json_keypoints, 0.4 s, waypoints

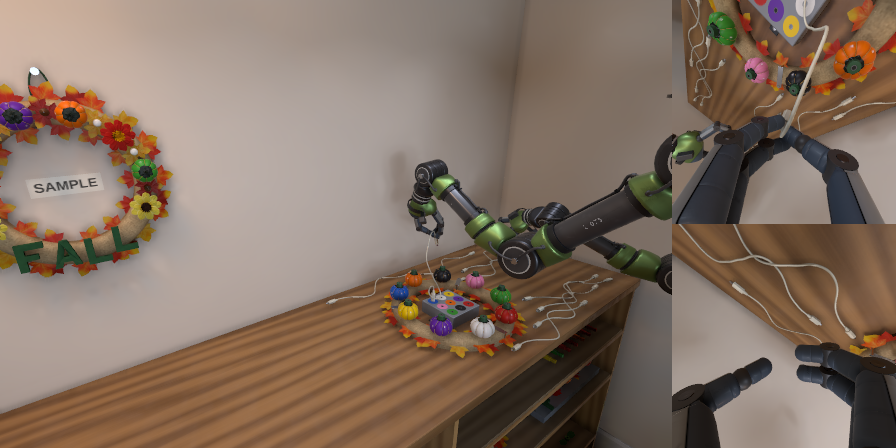R 660 -91 146, 67 22 -70, -64 65 -41, 22, tips 0 -20 130, 12 19 131, -12 19 131. L 686 206 220, -7 -50 -86, 78 52 -36, 0, tips 0 6 144, 12 -8 147, -12 1 143. Base. Camera -93 1071 630, 81 -49 -31, -53 -85 -3
{"right": {"points": [579.4, -117.8, 230.6, 673.9, -105.0, 154.6, 646.8, -77.4, 137.4], "thumb": [0.0, -20.3, 129.6], "index": [11.5, 19.0, 130.7], "middle": [-11.5, 19.3, 130.9]}, "left": {"points": [694.2, 265.8, 324.0, 694.1, 211.2, 216.6, 678.6, 200.8, 223.7], "thumb": [0.0, 6.0, 144.2], "index": [11.5, -7.5, 147.5], "middle": [-11.5, 1.5, 143.1]}, "base": [0.0, 0.0, 0.000]}

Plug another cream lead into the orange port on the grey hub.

{"right": {"points": [638.3, -241.3, 222.3, 686.4, -231.6, 110.8, 650.1, -211.0, 104.9], "thumb": [0.0, -20.4, 129.6], "index": [11.5, 19.2, 130.8], "middle": [-11.5, 19.2, 131.0]}, "left": {"points": [689.9, 347.2, 325.1, 687.4, 320.9, 207.6, 671.7, 309.4, 212.2], "thumb": [0.0, -16.9, 130.2], "index": [11.5, 15.5, 135.5], "middle": [-11.5, 12.7, 136.4]}, "base": [0.1, -0.1, 0.000]}
